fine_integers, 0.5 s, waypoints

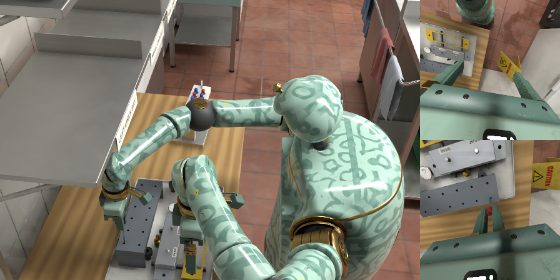R 552 48 168, 1 0 -100, 0 100 0, 12. L 323 231 352, 0 0 -100, 0 100 0, 110. Base. Camera 233 870 1221, 7 -75 -66, -99 -11 2
55200,4809,16839,22,31287,48,1171,32261,23091,35179,29,-31413,-72,11000,0,0,0

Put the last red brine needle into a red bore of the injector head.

49627,-13068,18665,41,31381,32,871,32275,23063,35181,29,-31412,-76,11000,-13,-16,-2
